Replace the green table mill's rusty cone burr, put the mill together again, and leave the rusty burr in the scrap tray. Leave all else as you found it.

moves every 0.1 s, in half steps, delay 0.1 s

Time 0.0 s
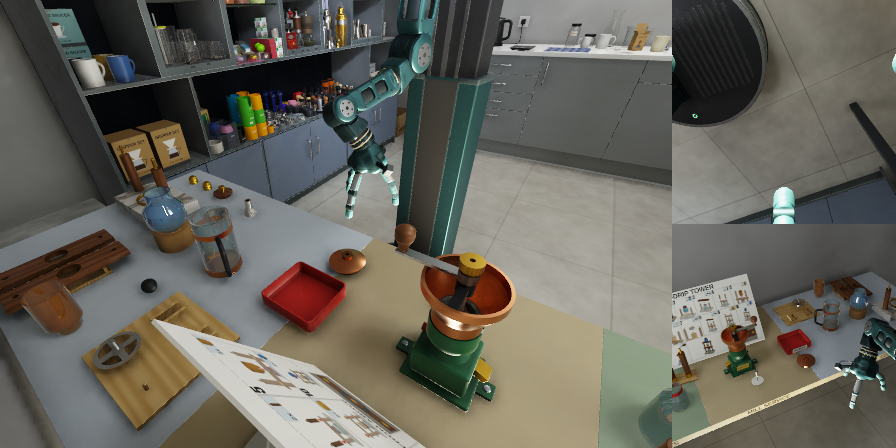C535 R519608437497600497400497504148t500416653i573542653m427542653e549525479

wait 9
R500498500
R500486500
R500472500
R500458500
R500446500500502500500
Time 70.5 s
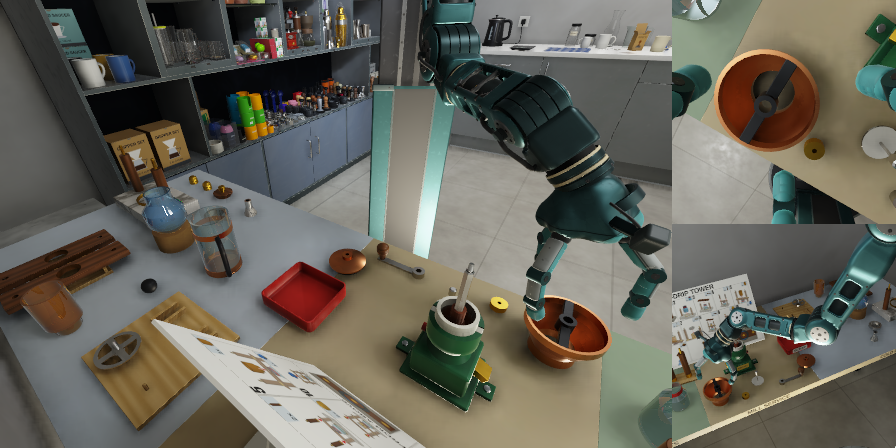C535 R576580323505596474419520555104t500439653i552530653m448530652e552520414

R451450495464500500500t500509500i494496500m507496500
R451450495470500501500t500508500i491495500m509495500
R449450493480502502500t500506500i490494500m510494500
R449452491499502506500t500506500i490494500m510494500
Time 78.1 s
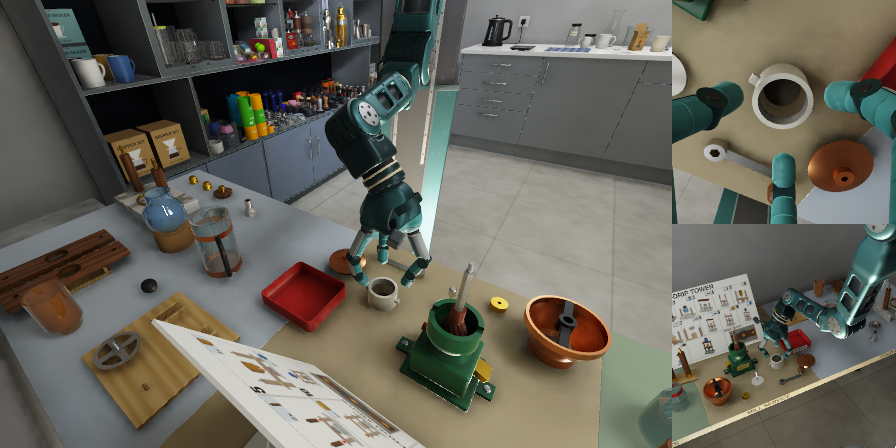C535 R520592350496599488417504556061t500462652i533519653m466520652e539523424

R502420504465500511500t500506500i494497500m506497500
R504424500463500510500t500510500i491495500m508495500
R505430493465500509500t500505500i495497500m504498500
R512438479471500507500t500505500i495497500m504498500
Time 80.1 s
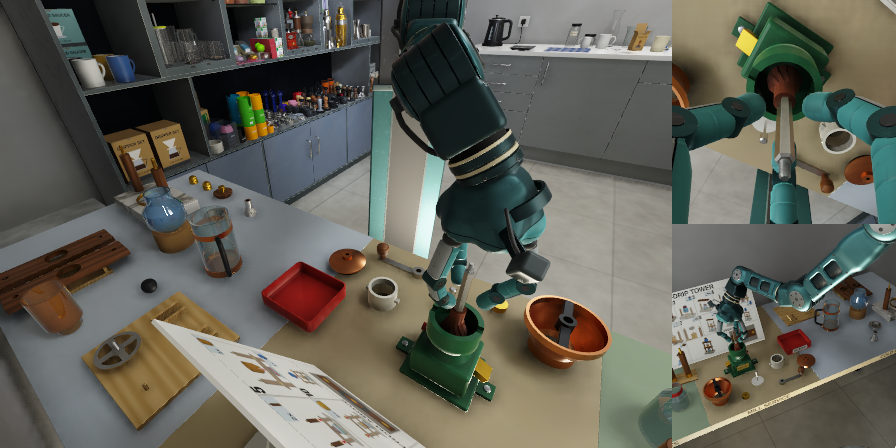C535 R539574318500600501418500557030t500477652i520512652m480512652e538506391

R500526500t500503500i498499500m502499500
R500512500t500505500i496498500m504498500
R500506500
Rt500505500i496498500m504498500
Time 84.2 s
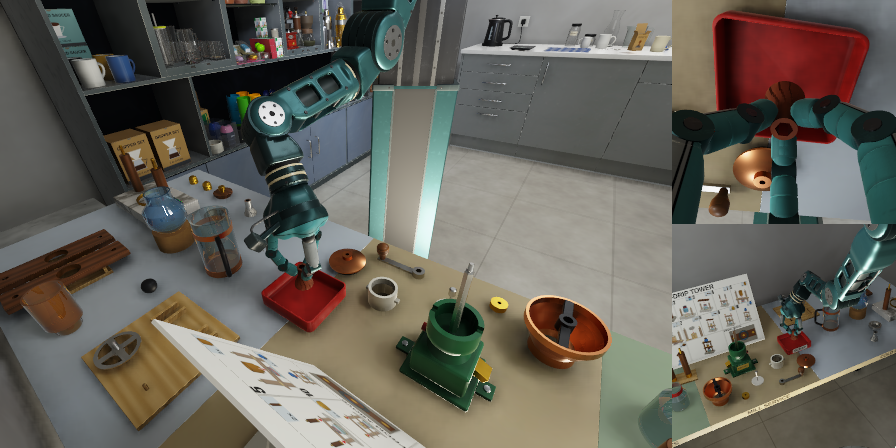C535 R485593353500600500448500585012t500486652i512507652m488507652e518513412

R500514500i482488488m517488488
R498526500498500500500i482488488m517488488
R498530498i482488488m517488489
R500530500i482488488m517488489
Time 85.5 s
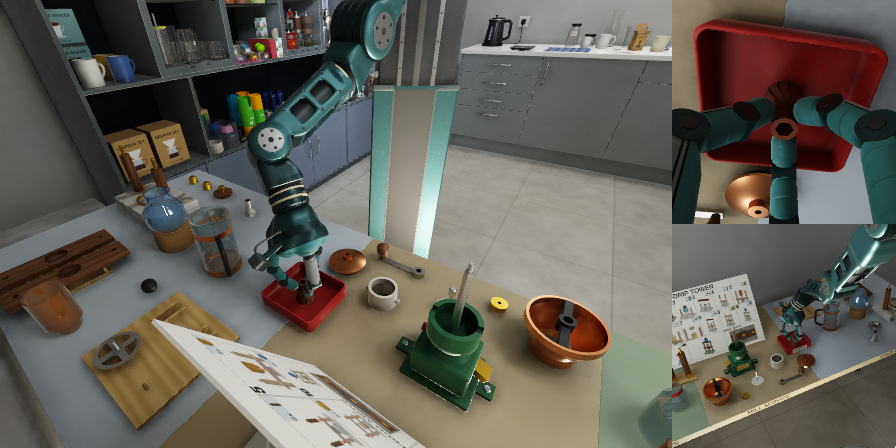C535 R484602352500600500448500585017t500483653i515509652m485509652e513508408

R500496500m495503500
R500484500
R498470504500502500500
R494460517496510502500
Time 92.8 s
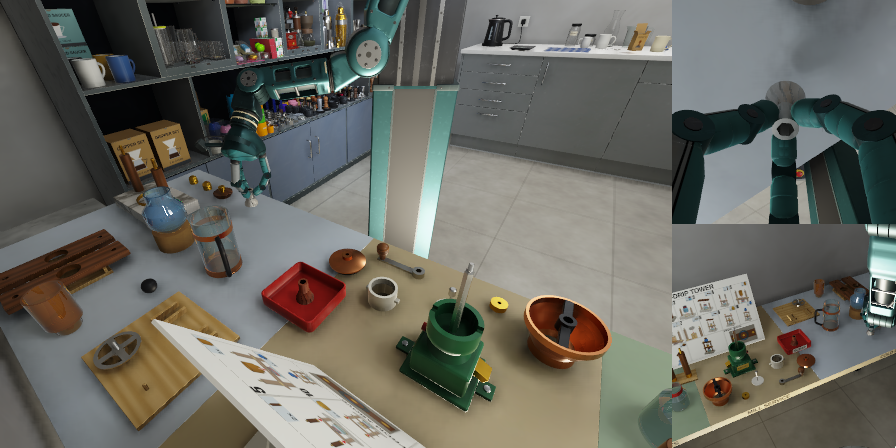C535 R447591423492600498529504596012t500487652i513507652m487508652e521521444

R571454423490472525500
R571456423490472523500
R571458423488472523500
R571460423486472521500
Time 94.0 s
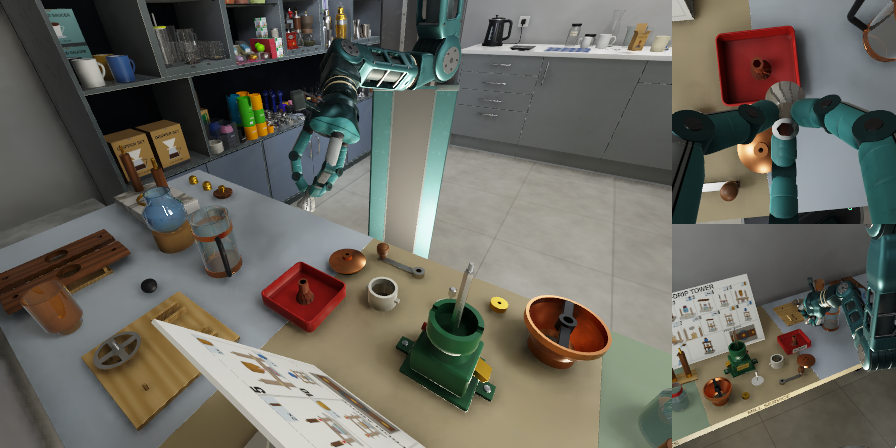C535 R492564372467585459463528588012t500487652i513507652m487508652e557525451

R566466415517472486500
R566466415521472486500
R568468415523472488500
R570470417523472490500
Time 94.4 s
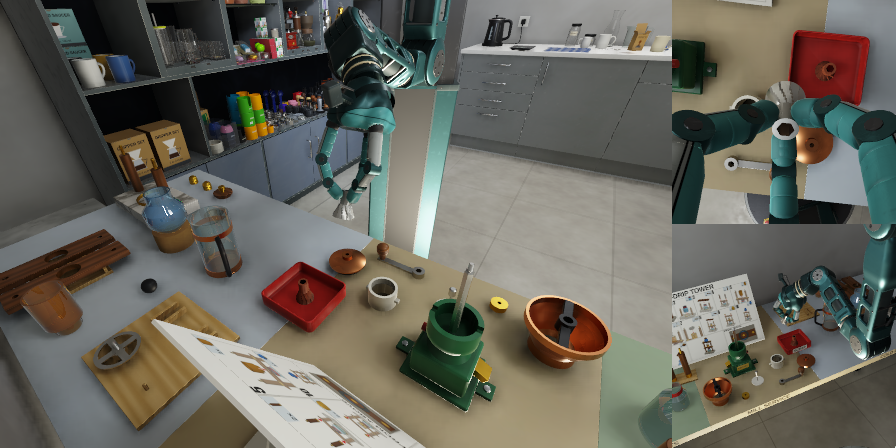C535 R507557354482591464447522582012t500487652i513507652m487508652e546526440

R570470417525472491500
R570470417525472491500
R570472415523472494500
R570476417524472496500
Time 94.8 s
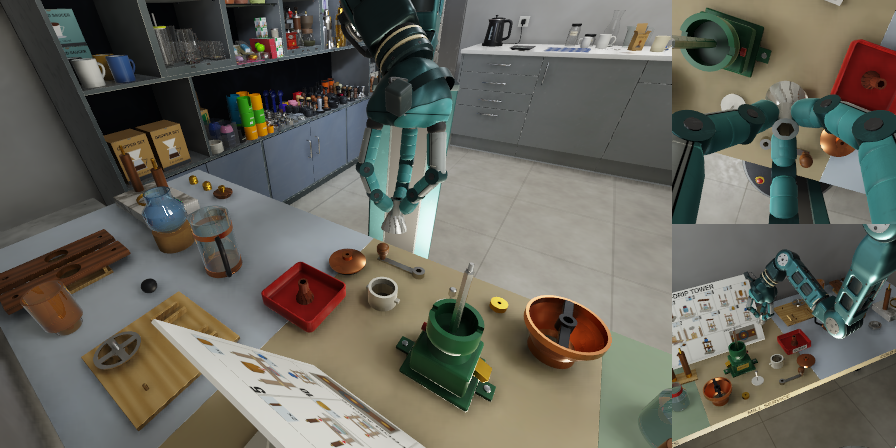C535 R523551336494598479432511572012t500487652i513507652m487508652e538521418

R567482421524474496500
R552490439520478496500
R534500458514482497500
R516506480508490499500
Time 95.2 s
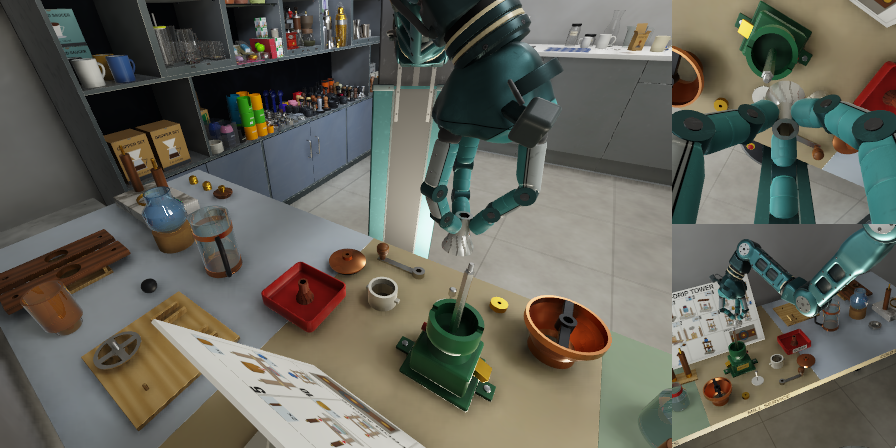C535 R537548320499600496420502559012t500487652i513507652m487508652e537509395

R506504495
R500502502
hold
hold
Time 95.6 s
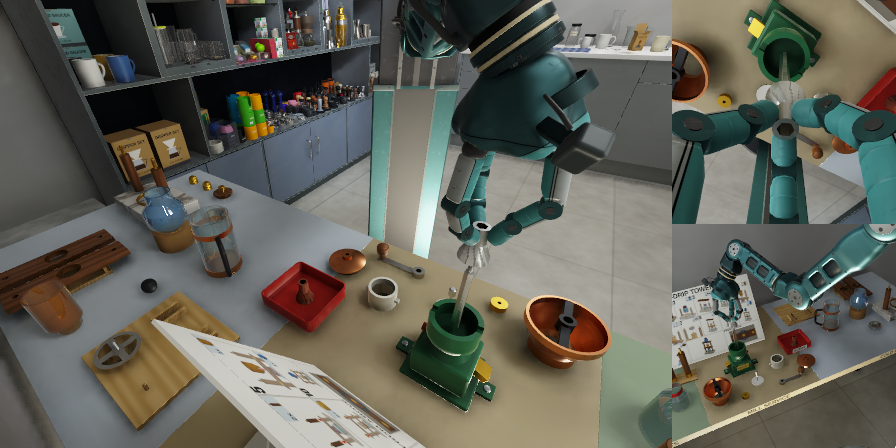C535 R539549318500600500417499556012t500487652i513507652m487508652e538505390

hold
R500504498500498498500
R500510498500496498500
R500518498500496498500
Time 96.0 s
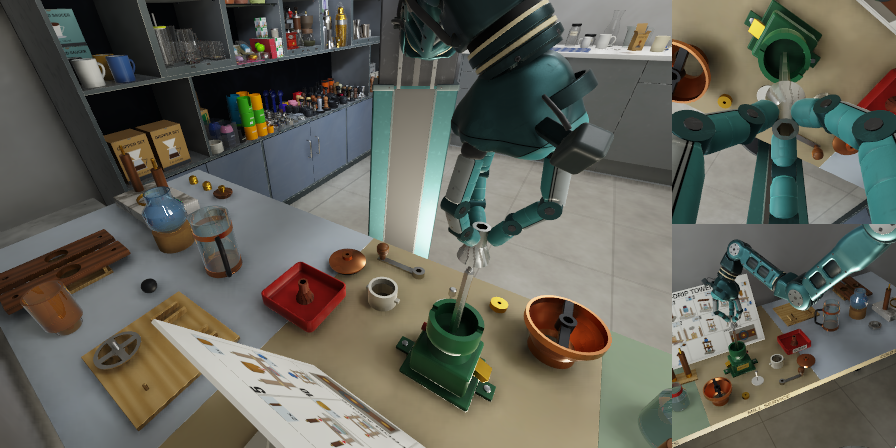C535 R539549318500600500417500555012t500487652i513507652m487508652e538505390

R500524500
R500528500
R502526500
R502516502
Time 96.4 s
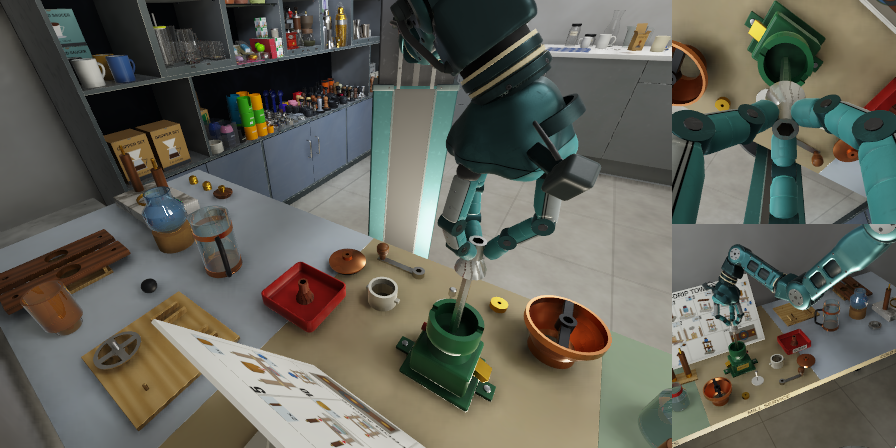C535 R539554317501600500416501554012t500487652i513507652m487508652e538506391

hold
R500500500
hold
R500504500
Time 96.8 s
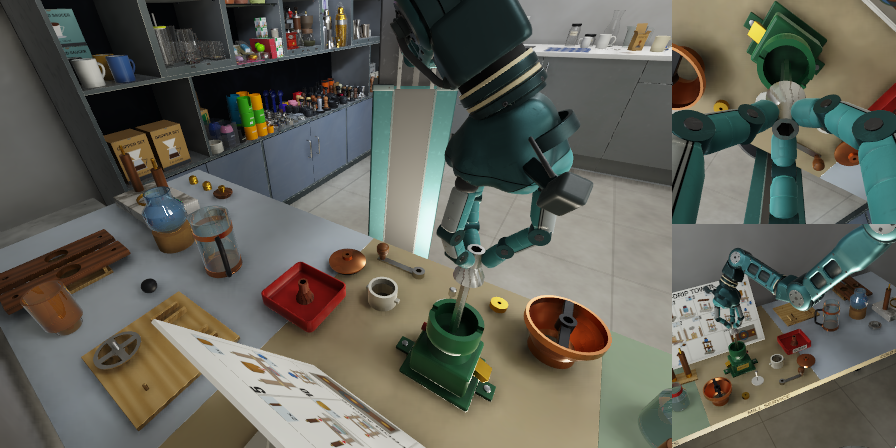C535 R539556317501600500416501554012t500487652i513507652m487508652e538506391

R500522500
R500544500
R500568500
R500584500
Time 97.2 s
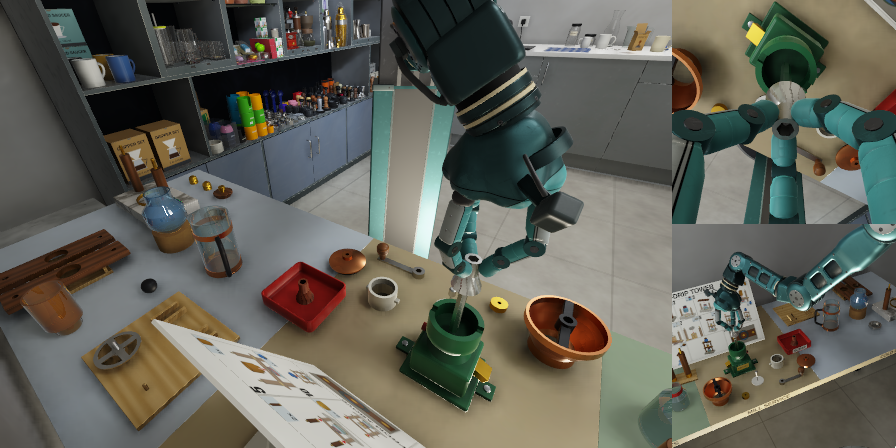C535 R539561317501600500416501554012t500487652i513507652m487508652e538506391

R500578500
R500560500
R500540500
R500524500
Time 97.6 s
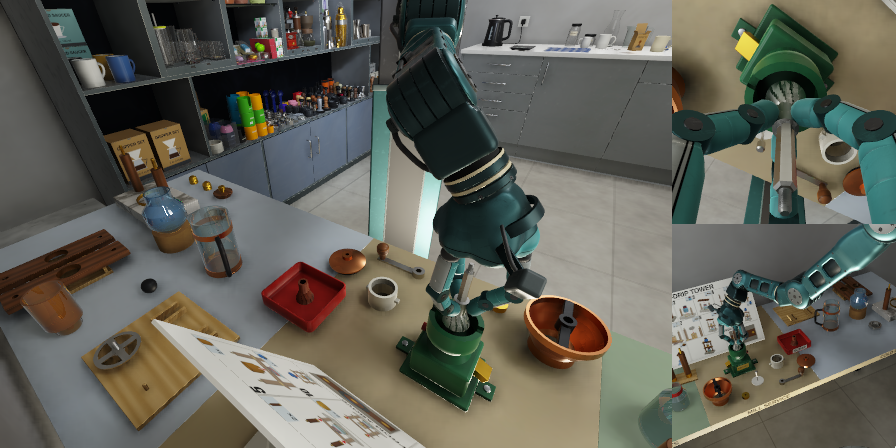C535 R539577317501600500416501554012t500487652i513507652m487508652e537505390

R500510500
R500502500
hold
hold
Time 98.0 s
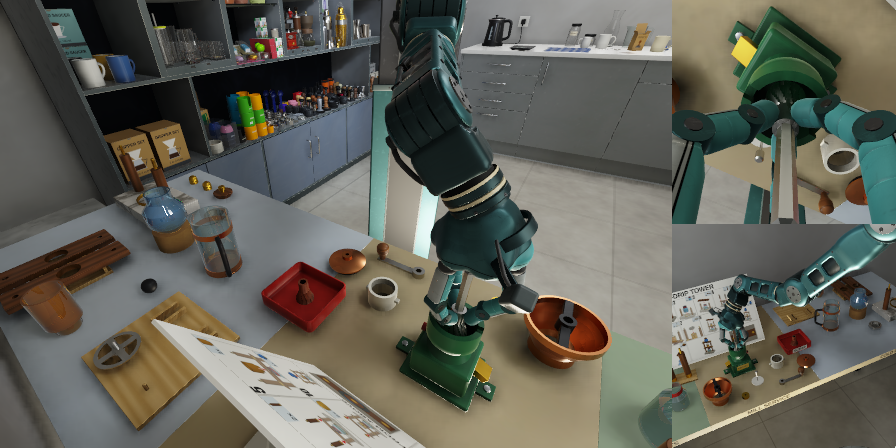C535 R539580317501600500416501554012t500487652i513507652m487508652e537504389

Rt500507497i490494495m510494495
R500500500t500499500i499500500m501500500
Ri501500500m499500500
R500498500t500499500i501501500m499501500
R500488500t500499499i502501499m498501499
R500472500t500498499i502501499
R500452500t500490500i507504500m492505500
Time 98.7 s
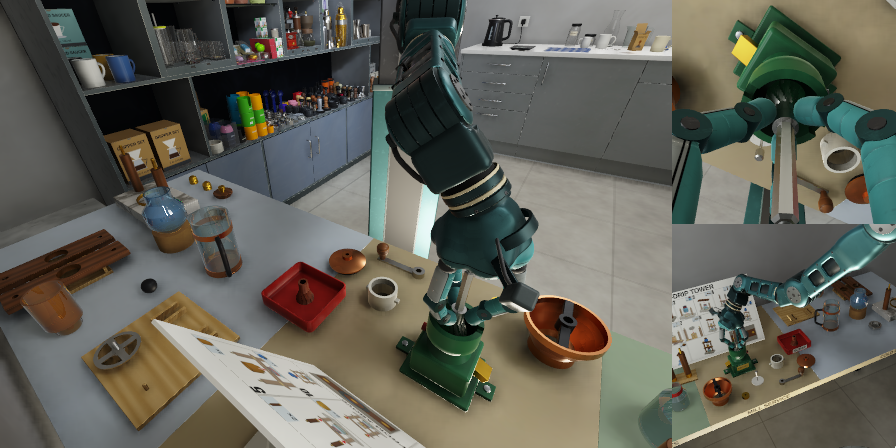C535 R539579317501600500416501554017t500485652i515509652m485509652e537504389

R500434500t500489501i508505501
R500420500
R500418502500500500500
R495428515486500501500
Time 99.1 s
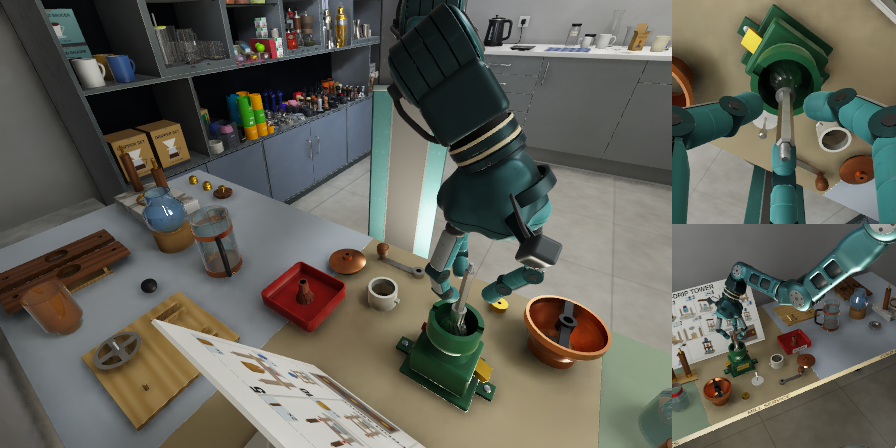C535 R539566317501600499416501554035t500474652i522513652m478513652e538506392

R489444533472502503500t500499500
R480472562464502506500
R472500583463502508500
R469528591465502507500
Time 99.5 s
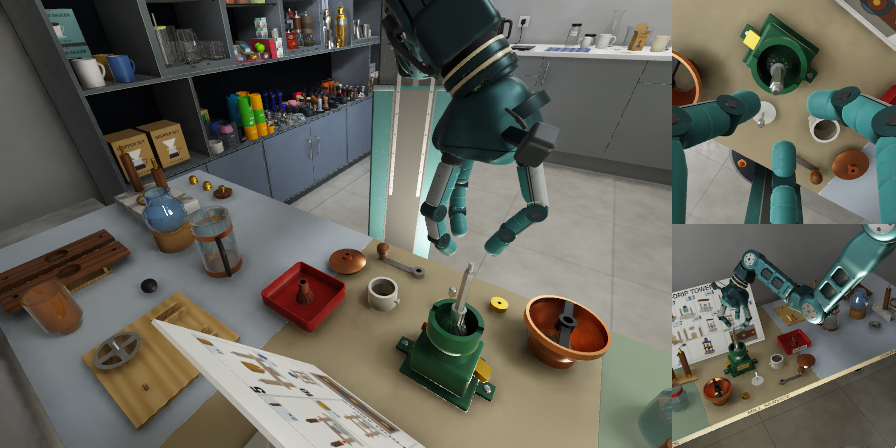C535 R537554324499598482416509554037t500473653i523513653m477513652e539516405

R469548589465502507500t500497500i503502500m497502500
R472562581465502509500t500493500i506504500m494504500
R475570575469504511500t500498500i502501500m498501500
R477576569475504512500t500495500i505503500m495503500
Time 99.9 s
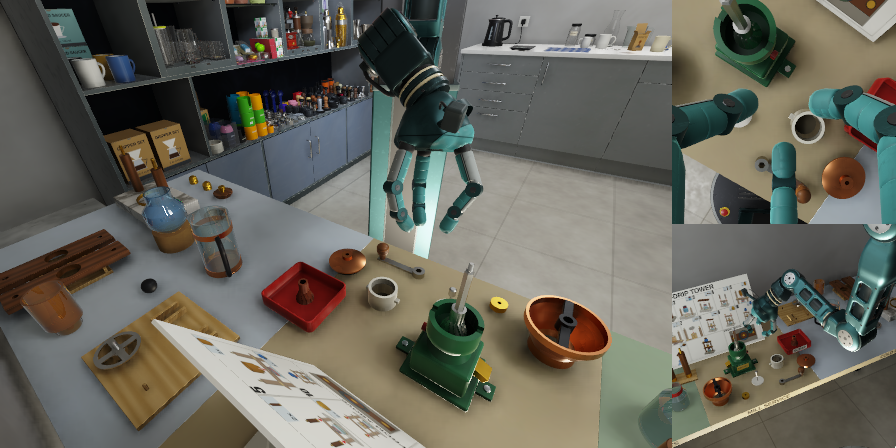C535 R530563342493590457416518551043t500470653i526515653m474515652e545525435

R478580564481502512500t500491500i508505500m492505500
R479582554487502509500t500491500
R482578544495502507500
R489562531499502506500
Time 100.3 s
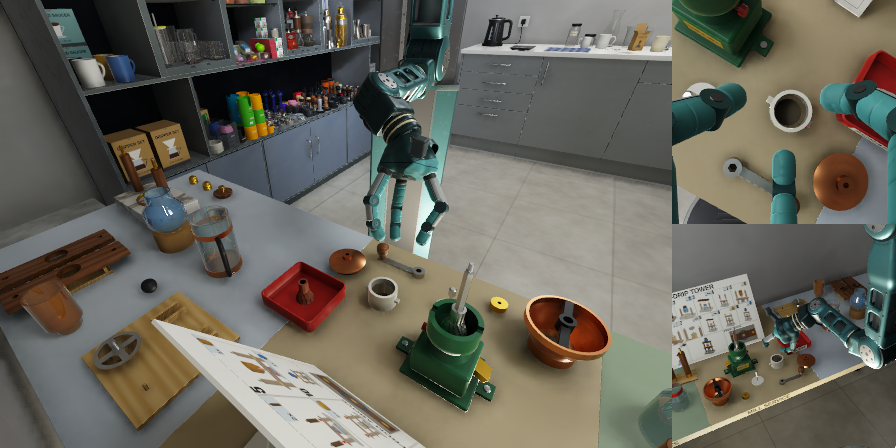C535 R525579355485581444416520550060t500461653i533519653m467519652e554526451

R494542519
R497522510
hold
hold
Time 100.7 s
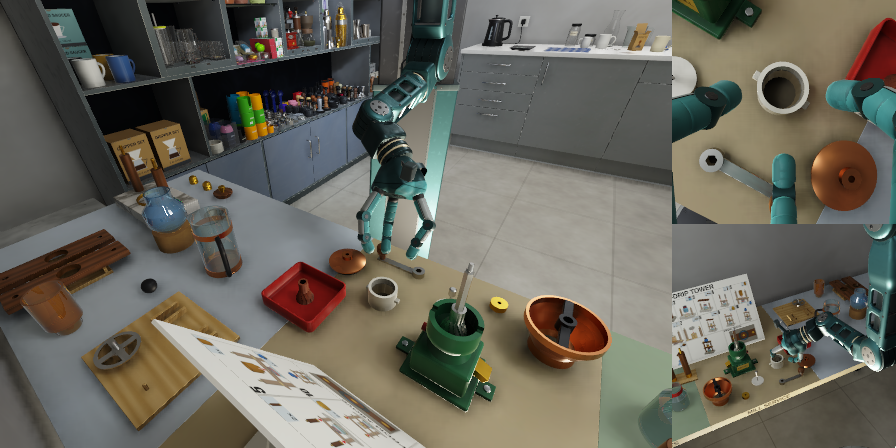C535 R523589360483580443416518551065t500459653i535520653m465520652e555525453

hold
R497502494514500495500
R497506488527502489500
R494510482533502489500
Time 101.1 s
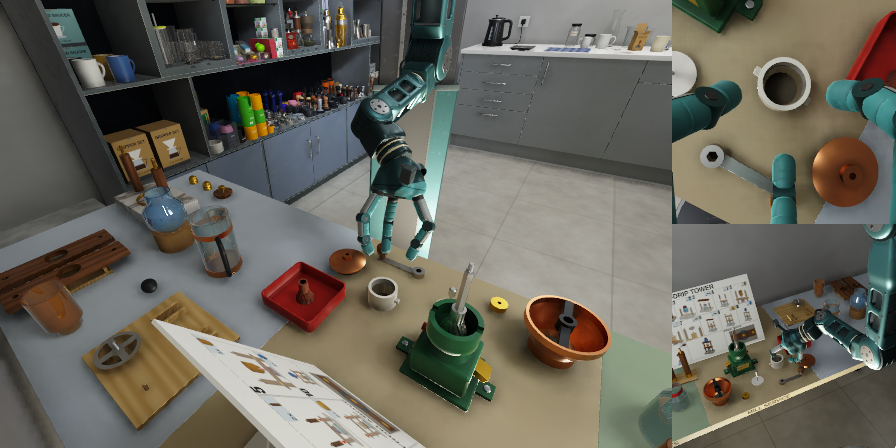C535 R523589360485584448416516552065t500459653i535520653m465520652e554526452

R492516479533502489500
R491520473531504489500
R491522469533504489500
R491522471533502489500
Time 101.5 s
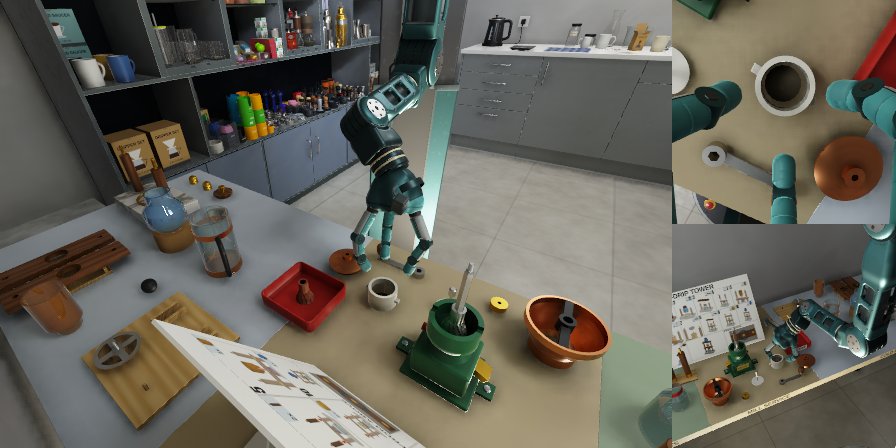C535 R522594355491595471419510557065t500459653i535520653m465520652e546526440

R491522473531502491500
R494520478531502491500
R497520486529502491500
R497522494520502494500
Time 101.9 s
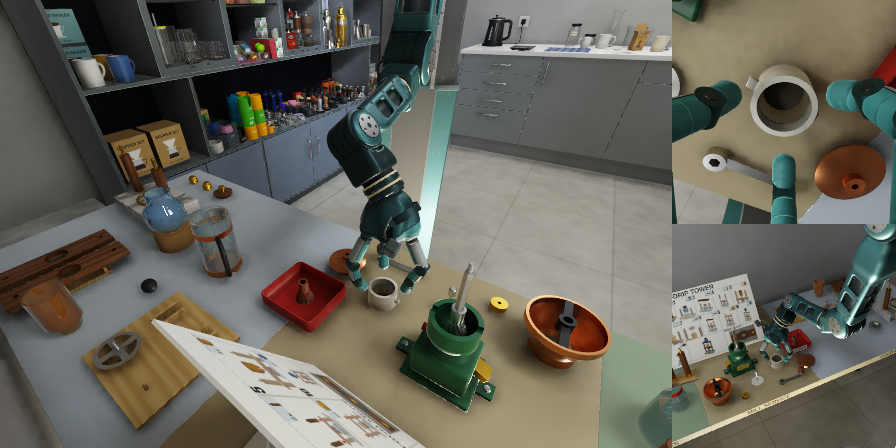C535 R520598351498600495420502560065t500459653i535520653m465520652e538522422

R500524498
R500518500
R500512502t500503500i497498500m502499500
R500506500t500509500i492496500m507496500
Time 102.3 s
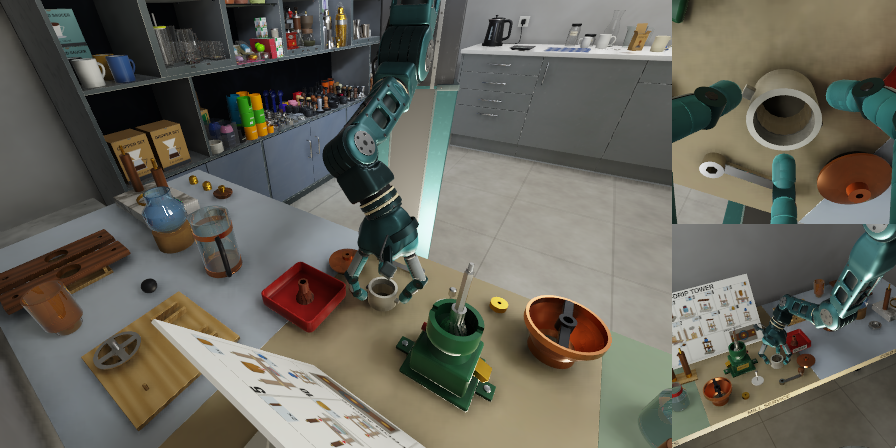C535 R520603351500600501420500561065t500459653i535520653m465520652e534519415

R500504500t500512500i489494500m510494500
Rt500512500i489494500m510494500
Rt500503500m510494500
Rt500504498i494497497m505497498
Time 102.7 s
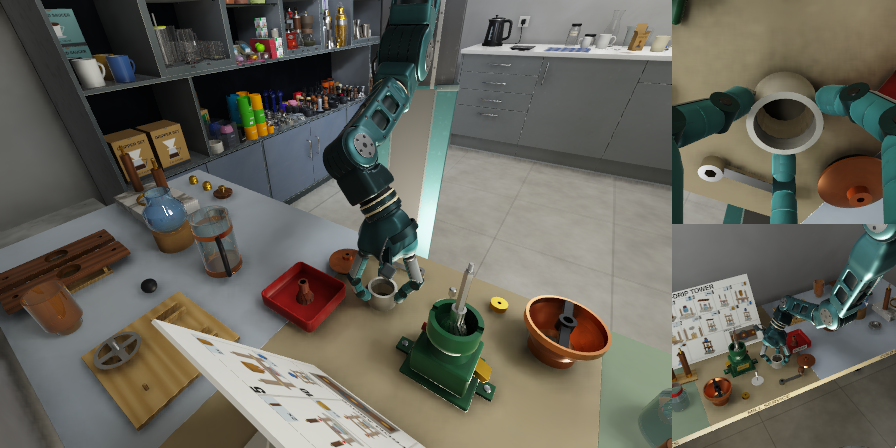C535 R520603351500600500420500561049t500468654i528516654m471517653e534519415

Rt500511495i486492493m512493494
Rt500518493i479488490m519489491
Rt500518493i478487490m521488490
R500498498
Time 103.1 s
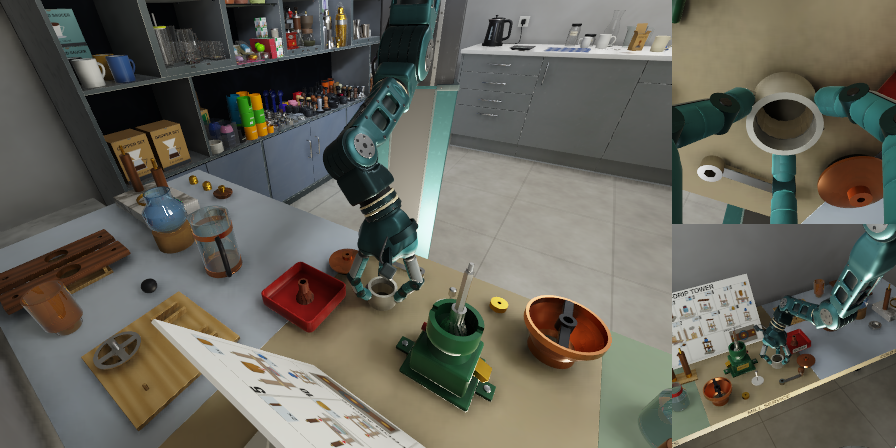C535 R520604351500600500420500561047t500469652i528516652m472516652e534519415

R500484500
R500468500
R502444498
R505420493
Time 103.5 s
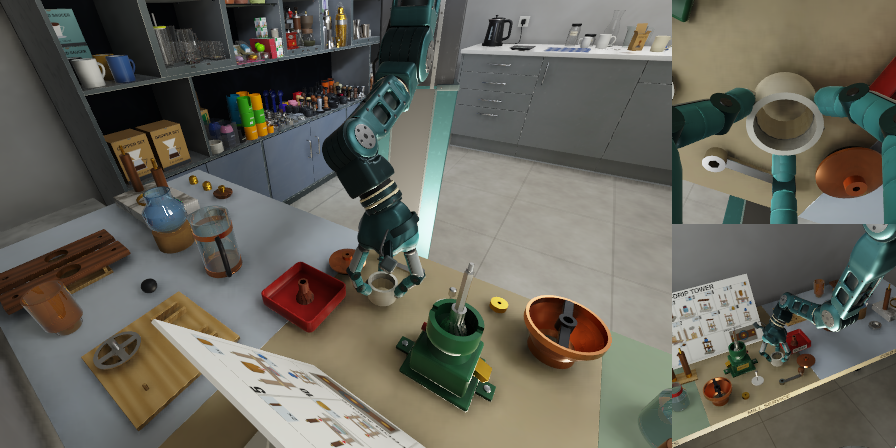C535 R520599351500600500420500561046t500469652i528516652m472516652e535520416

R509404485
R514398477
R519398468
R522400460
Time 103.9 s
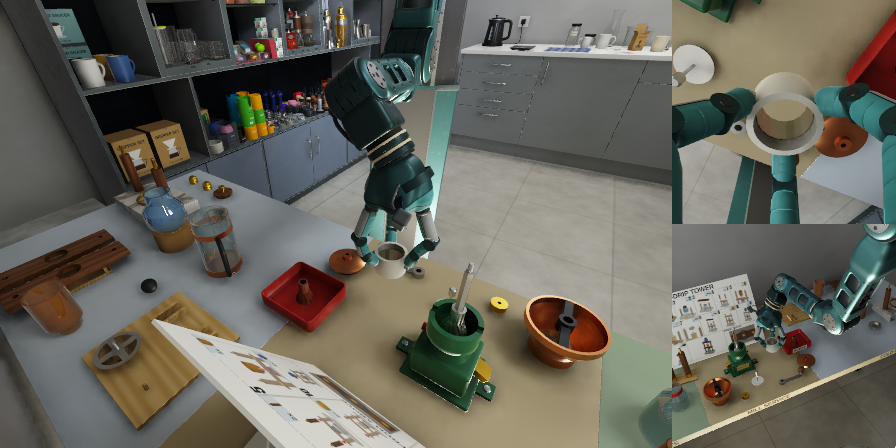C535 R523578347500600500420500561046t500469652i528516652m472516652e537521418

R525404451
R531410445
R536416436
R539424430500500498500
